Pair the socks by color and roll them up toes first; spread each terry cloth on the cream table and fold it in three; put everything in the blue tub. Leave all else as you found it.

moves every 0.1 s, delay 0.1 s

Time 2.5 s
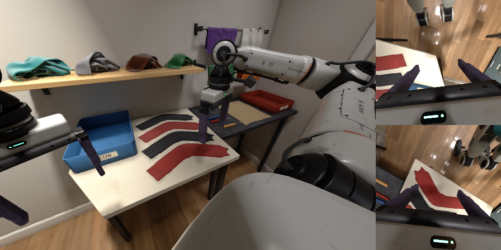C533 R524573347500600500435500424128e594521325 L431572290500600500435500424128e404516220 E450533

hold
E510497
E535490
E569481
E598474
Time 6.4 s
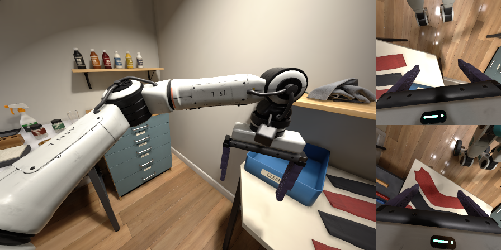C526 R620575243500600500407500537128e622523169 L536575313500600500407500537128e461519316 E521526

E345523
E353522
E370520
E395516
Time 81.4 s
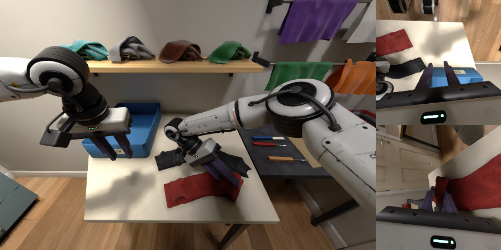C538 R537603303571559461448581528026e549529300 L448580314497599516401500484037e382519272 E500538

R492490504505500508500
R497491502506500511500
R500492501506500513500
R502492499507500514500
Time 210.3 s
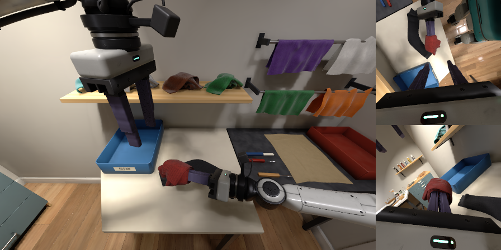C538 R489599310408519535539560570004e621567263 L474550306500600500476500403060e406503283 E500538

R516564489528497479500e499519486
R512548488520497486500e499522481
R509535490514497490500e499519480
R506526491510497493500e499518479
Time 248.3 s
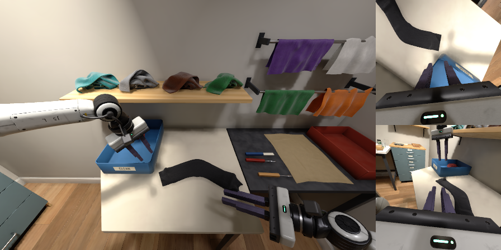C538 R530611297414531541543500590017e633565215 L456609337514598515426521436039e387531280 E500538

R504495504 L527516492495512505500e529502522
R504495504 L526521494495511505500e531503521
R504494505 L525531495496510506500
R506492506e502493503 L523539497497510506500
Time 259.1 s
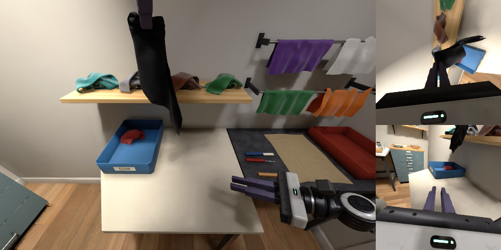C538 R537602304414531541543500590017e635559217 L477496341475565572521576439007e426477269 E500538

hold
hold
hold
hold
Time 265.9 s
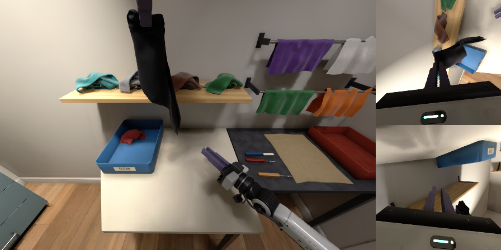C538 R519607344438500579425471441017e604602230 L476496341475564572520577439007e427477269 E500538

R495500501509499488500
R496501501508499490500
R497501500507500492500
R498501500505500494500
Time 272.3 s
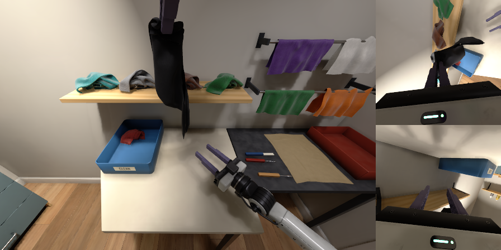C538 R516607345438500578422501438058e603603232 L489500339474564572520576439007e437477270 E500538

L517508498
L517509498
L517510498
L516510497
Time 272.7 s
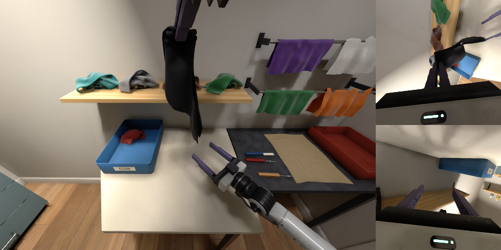C538 R516607345438500578422501438095e603603232 L496503338474564572520576439007e443477271 E500538

L515509497
L516510497
L517511497
L517512497
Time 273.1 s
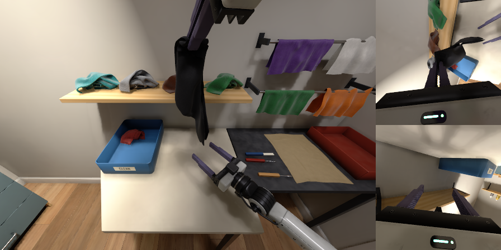C538 R516607345438500578422501438095e603603232 L503508337474564572521576439007e449479272 E500538

L515513497
L509514498
L504515499
L501517500500500499500
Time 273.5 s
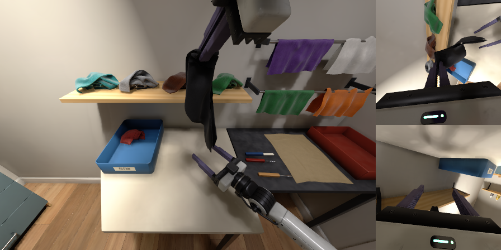C538 R516607345438500578422501438095e603603232 L509513336474564572520577439007e453480273 E500538

L500518500
L500518500
L500519500
L500520500
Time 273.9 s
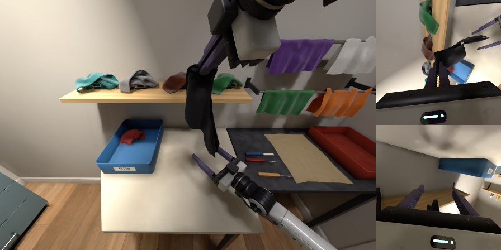C538 R516607345438500578422501438095e603603232 L510521336475564572521577439007e453482275 E500538

L500520500
L500517500
L500512500
L500506500
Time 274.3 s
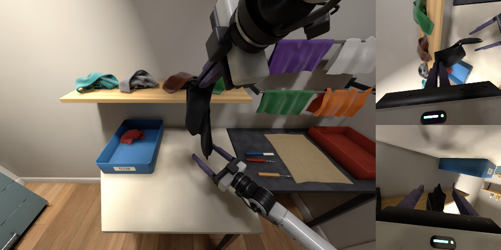C538 R516607345438500578422501438095e603603232 L510530336475564572521577439007e452484277 E500538

hold
hold
hold
hold
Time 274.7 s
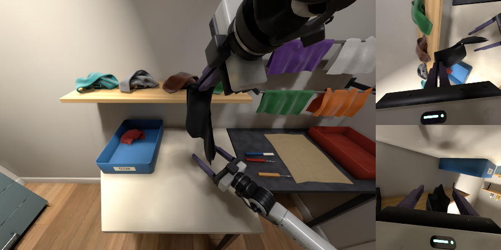C538 R516607345438500578422501438095e603603232 L510531336475564572521576439007e452485278 E500538

hold
hold
hold
hold
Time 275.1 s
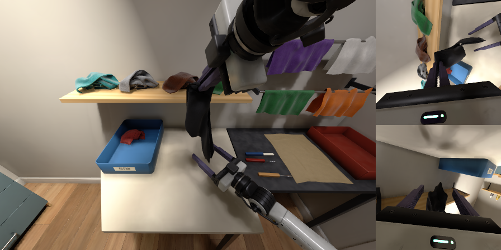C538 R516607345438500578422501438095e603603232 L510531336475565572521576439007e452485278 E500538

hold
hold
hold
hold
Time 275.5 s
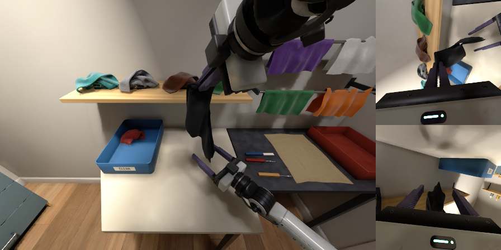C538 R516607345438500578422501438095e603603232 L510531336475565572521576439007e452485278 E500538

hold
hold
hold
hold
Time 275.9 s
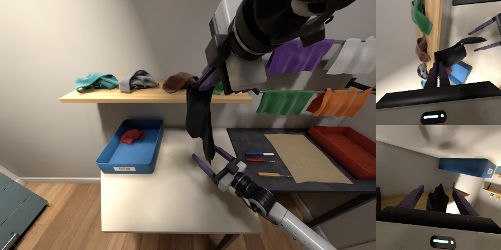C538 R516607345438500578422501438095e603603232 L510531336475565572521576439007e452485278 E500538

R500500500500500500494
hold
R500500500500500500494
R500500500500500500494
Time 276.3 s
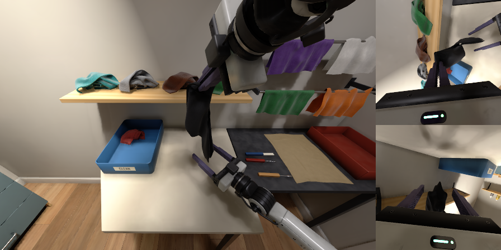C538 R516607345438500578422501438089e603603232 L510531336475565572521576439007e452485278 E500538

hold
hold
hold
hold
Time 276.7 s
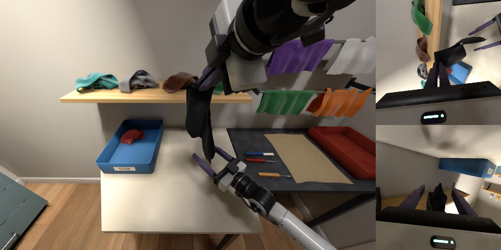C538 R516607345438500578422501438089e603603232 L510531336475565572521576439007e452485278 E500538

R500500500500500500494
hold
R500500500500500500494
hold
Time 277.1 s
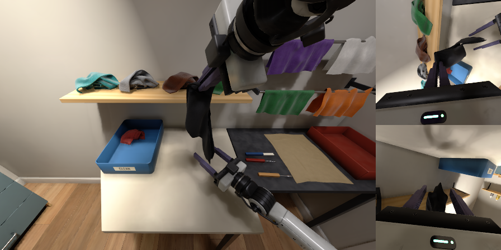C538 R516607345438500578422501438077e603603232 L510531336475565572521576439007e452485278 E500538

R500500500500500500494
hold
R500500500500500500494
hold
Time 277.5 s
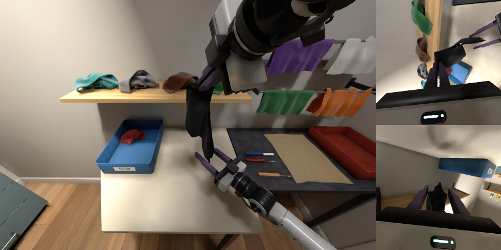C538 R516607345438500578422501438065e603603232 L510531336475565572521576439007e452485278 E500538

R500500500500500500494
hold
R500500500500500500494
hold
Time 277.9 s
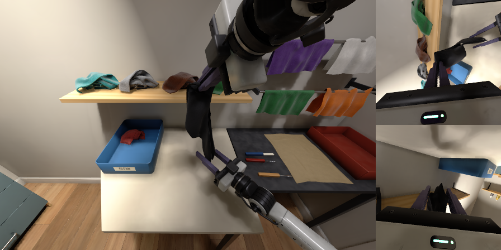C538 R516607345438500578422501438053e603603232 L510531336475565572521576439007e452485278 E500538

R500500500500500500494
hold
R500500500500500500494
hold
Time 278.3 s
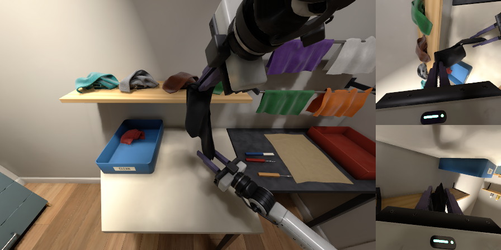C538 R516607345438500578422501438041e603603232 L510531336475565572521576439007e452485278 E500538

R500500500500500500494
hold
R500500500500500500494
hold
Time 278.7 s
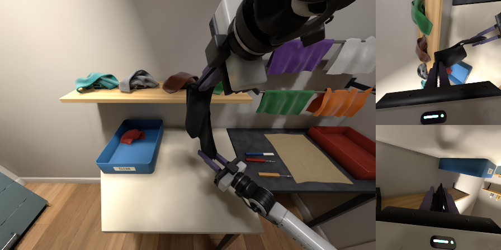C538 R516607345438500578422501438029e603603232 L510531336475565572521576439007e452485278 E500538

R500500499500500500494
hold
R500500500500500500494
hold
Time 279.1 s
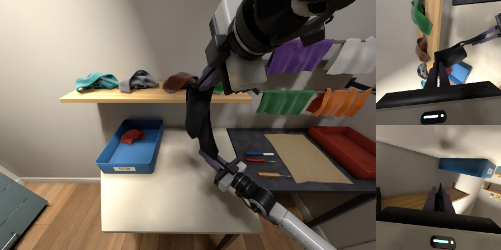C538 R516607344438500578422501438017e603603232 L510531336475565572521576439007e452485278 E500538

R500500500500500500496
hold
R500500500500500500497
hold
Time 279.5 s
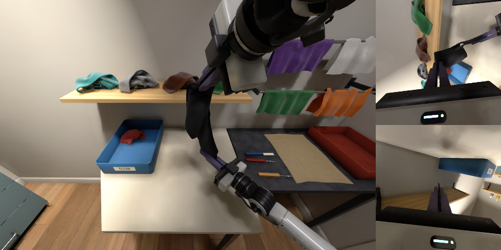C538 R516607344438500578422501438005e603603232 L510531336475565572521576439007e452485278 E500538

hold
hold
hold
R500500500500500500504
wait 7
L502500499500502500500
L505501497500506500500
L508501496500509500500
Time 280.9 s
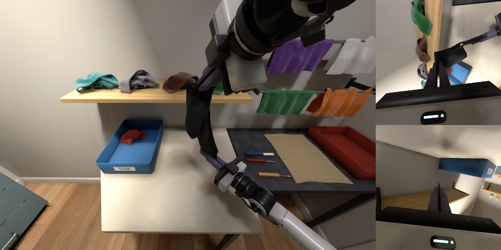C538 R516607345438500578422501438004e603603232 L510531336476565572520576439007e452485278 E500538

L510500496500512500500
L511500495500513500500
L511501495500513499500e486498499
L510500495500513499500e485498500
